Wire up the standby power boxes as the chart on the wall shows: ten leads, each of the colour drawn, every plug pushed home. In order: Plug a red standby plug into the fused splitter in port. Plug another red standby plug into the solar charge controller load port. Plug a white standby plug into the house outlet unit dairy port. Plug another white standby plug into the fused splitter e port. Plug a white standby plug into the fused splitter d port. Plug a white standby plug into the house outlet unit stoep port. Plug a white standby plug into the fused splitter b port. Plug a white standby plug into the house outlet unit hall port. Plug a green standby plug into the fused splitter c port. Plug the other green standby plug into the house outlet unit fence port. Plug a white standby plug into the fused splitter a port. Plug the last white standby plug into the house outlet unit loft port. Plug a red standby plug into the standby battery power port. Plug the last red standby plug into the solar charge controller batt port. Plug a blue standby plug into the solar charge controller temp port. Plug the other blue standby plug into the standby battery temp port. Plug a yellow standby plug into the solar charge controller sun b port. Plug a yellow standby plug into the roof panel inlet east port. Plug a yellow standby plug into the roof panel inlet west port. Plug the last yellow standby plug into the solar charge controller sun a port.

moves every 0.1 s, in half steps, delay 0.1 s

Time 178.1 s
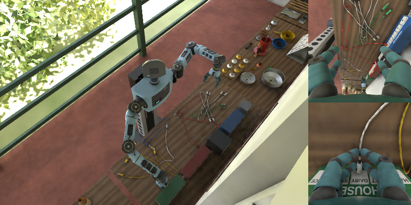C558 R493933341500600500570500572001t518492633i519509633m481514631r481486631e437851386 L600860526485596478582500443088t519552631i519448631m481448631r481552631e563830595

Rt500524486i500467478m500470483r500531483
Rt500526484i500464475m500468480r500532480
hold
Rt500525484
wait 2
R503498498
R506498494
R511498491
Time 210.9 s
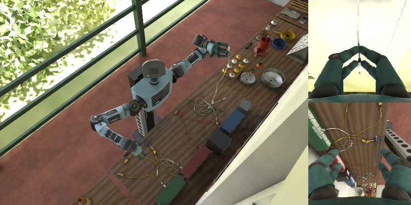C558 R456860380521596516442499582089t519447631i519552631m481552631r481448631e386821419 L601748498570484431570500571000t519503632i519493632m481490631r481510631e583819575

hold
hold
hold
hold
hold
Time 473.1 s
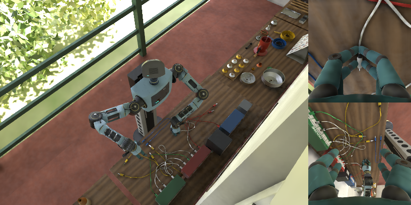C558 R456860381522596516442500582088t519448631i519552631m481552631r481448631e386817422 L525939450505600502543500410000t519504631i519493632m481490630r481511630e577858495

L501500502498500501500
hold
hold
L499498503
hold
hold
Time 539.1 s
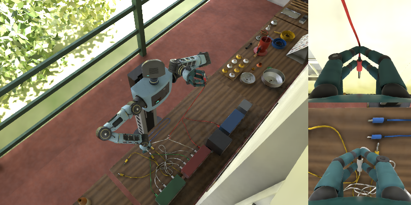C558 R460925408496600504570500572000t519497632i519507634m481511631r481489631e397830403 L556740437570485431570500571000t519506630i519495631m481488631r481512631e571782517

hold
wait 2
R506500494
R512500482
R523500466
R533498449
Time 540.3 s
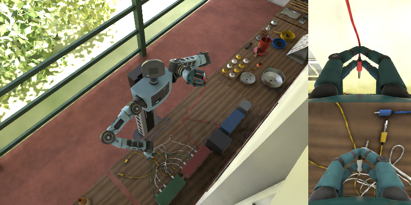C558 R470925393496600505569500572000t519497632i519507634m481511631r481489631e404838398 L556740437570484431570500571000t519506630i519495631m481488631r481512631e571782517

R560494407498498501500e561536469
R559494405
R559496405
R559500405497498499500
R560506407
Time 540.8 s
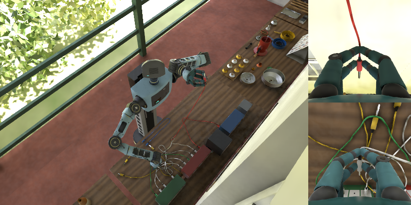C558 R481925375495600506569500573000t519497632i519507634m481511631r481489631e416846391 L556740437570484431570500571000t519506630i519495631m481488631r481512631e571782517

R560514414497498499500
R558524425
R550528442
R540528456
R530522470497500499500
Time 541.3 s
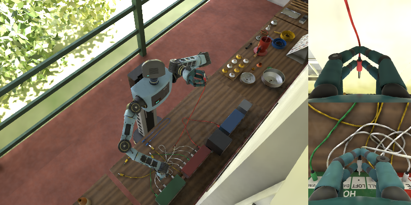C558 R494928356495600506568499574000t519497632i519507634m481511631r481489631e432853388 L556740437570484431570500571000t519506630i519495631m481488631r481512631e571782517

R520516479
hold
hold
hold
hold
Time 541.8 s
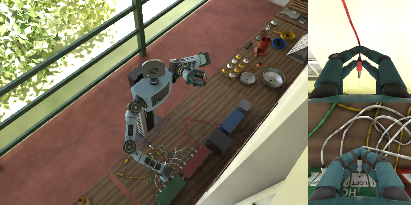C558 R499932351495600505568500574000t519497632i519507634m481511631r481489631e439855388 L556740437570484431570500571000t519506630i519495631m481488631r481512631e571782517

hold
hold
R502498503
R503498505
hold
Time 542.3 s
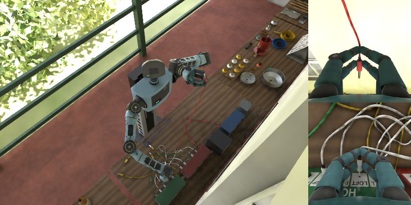C558 R499932351495600505568500573000t519497632i519507634m481511631r481489631e439855388 L556740437570484431570500571000t519506630i519495631m481488631r481512631e571782517

hold
hold
hold
hold
hold
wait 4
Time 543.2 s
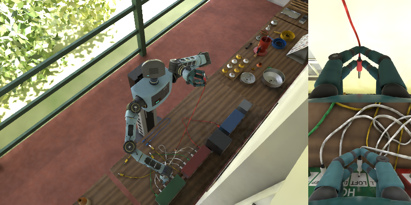C558 R499932352495600505568500573000t519497632i519507634m481511631r481489631e439855388 L556740437570484431570500571000t519506630i519495631m481488631r481512631e571782517

hold
hold
hold
hold
hold
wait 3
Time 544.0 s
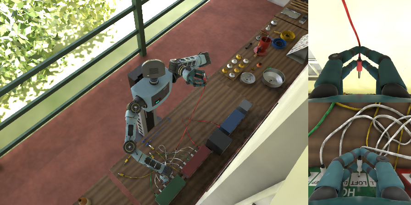C558 R499932352495600505568500573000t519497632i519507634m481511631r481489631e439855388 L556740437570484431570500571000t519506630i519495631m481488631r481512631e571782517

hold
hold
hold
hold
hold
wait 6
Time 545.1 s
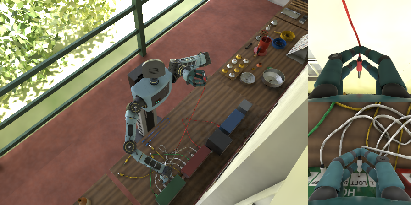C558 R499932352495600505568500573000t519497632i519507634m481511631r481489631e439855388 L556740437570484431570500571000t519505630i519495631m481488631r481512631e571782517

hold
hold
hold
hold
hold
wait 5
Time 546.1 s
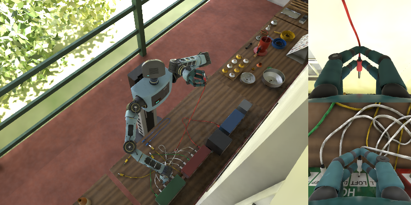C558 R499932352495600505568500573000t519497632i519507634m481511631r481489631e439855388 L556740437570484431570500571000t519505630i519495631m481488631r481512631e571782517

hold
hold
hold
hold
hold
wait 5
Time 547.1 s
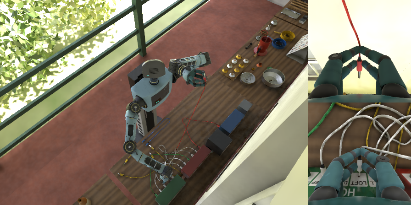C558 R499932352495600505568500573000t519497632i519507634m481511631r481489631e439855388 L556740437570484431570500571000t519505630i519495631m481488631r481512631e571782517

hold
hold
hold
hold
hold
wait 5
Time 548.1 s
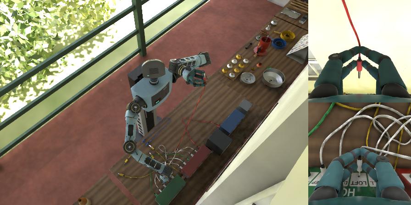C558 R499932352495600505568500573000t519497632i519507634m481511631r481489631e439855388 L556740437570484431570500571000t519505630i519495631m481488631r481512631e571782517

hold
hold
hold
hold
hold
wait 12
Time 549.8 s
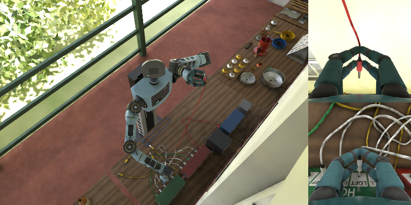C558 R499932352495600505568500573000t519497632i519507634m481511631r481489631e439855388 L556740437570484431570500571000t519505630i519495631m481488631r481512631e571782517

hold
hold
hold
hold
hold
hold
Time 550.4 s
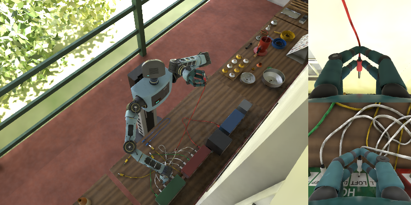C558 R499932352495600505568500573000t519497632i519507634m481511631r481489631e439855388 L556740437570484431570500571000t519505630i519495631m481488631r481512631e571782517

hold
hold
hold
hold
hold
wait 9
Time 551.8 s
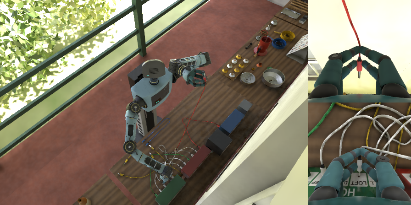C558 R499932352495600505568500573000t519497632i519507634m481511631r481489631e439855388 L556740437570484431570500571000t519505630i519495631m481488631r481512631e571782517

hold
hold
hold
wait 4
R499486506
R498472511
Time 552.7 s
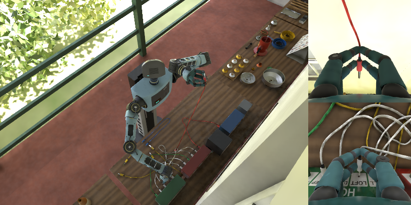C558 R499932352495600505568500573000t519497632i519507634m481511631r481489631e439855388 L556740437570484431570500571000t519505630i519495631m481488631r481512631e571782517

R501450519
R503432527e481472493
R513412534e487468492
R528400539e499468491 L502500506
R548400540501504502500 L506500513
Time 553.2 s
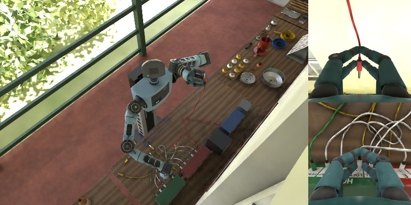C558 R500922355495600504568500574000t519497632i519507634m481511631r481489631e435851387 L556740437570484431570500571000t519505630i519495631m481488631r481512631e571782517

R570406540501510502500 L512500521
R587414540501516502500 L521502534
R594422540500522500500 L530504548
R599430544500530500500 L538506564
R601438550499534498500 L543508575e539524561
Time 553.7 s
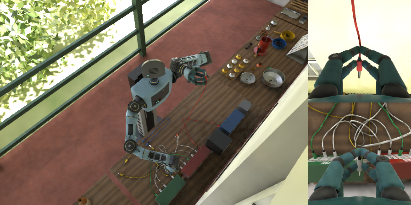C558 R513904362495600505573500568000t519497632i519507634m481511631r481489631e444848385 L559740441570484431570500571000t519505630i519495631m481488631r481512631e574783521

R601450560499538498500 L546508580e539530568
R599462568499538498500 L549508583e536534572
R599472576499540498500 L550508582
R597480580499540498500e589494522 L550508582
R596486582499540498500e586492527 L552508581
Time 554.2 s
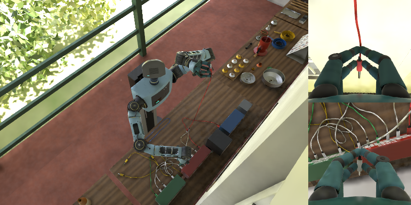C558 R534894374497600506588500547000t519497632i519507634m481511631r481489631e461847387 L568742456570484430570500571000t519505630i519495631m481488631r481512631e582789534

R594488586500538500500 L552508578
R591492588499538498500 L556506576
R587496593499538498500 L557504575
R580504598499540498500 L560502571
R574510602499540498500 L561502570
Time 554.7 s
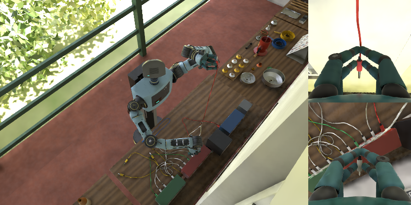C558 R554892391498600506598501521000t519497632i519507634m481511631r481489631e479846393 L580744471570484431570500571000t519505630i519495631m481488631r481512631e587799549

R568516604501540497500 L561502570
R564518606501538497500 L561502570
R563520607499532498500 L560502568
R561520606499528498500 L559502566
R556518597499520498500e556496566 L554500562
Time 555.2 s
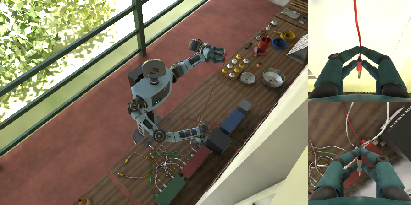C558 R569895412499600505600501494000t519497632i519507634m481511631r481489631e493848404 L593745485570484431570500571000t519505630i519495631m481488631r481512631e588810562

R548514586501514497500 L547500553
R535510566t500517489i500470481m500478488r500523488 L535500541
R525508548t500511494i500480489m500487494r500514494 L523500528
R513504527t500504497i500490495m500496498r500504498
R504502514t500504497i500491495 L503498508
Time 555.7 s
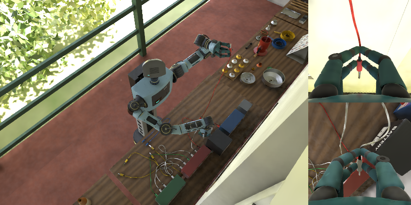C558 R579898429500600505599501484000t519497632i519507633m481511631r481488631e502847416 L603745496570484431570500571000t519505630i519495631m481488631r481512631e585816571

Rm500495498r500505498
Rt500504497
R496498501500500500500i500491496 L496498501
Ri500492496
hold
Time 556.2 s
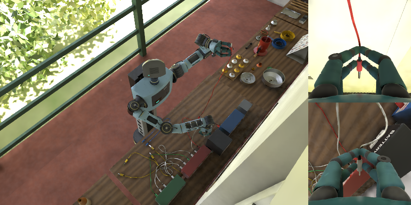C558 R580899430501600505599500484000t519495631i519507633m481512631r481488631e503847417 L604745497570484431570500571000t519505630i519495631m481488631r481512631e585817572

Rt500504498
hold
Ri500493496
Rt500503498
Ri500494497
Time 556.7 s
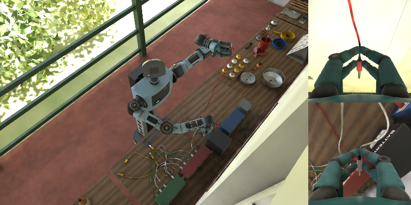C558 R580899430501600505599500484000t519495631i519507632m481512631r481488631e503847417 L604745497570484431570500571000t519505630i519495631m481488631r481512631e585817572

hold
hold
hold
Rt500503499
hold
Ri500495497
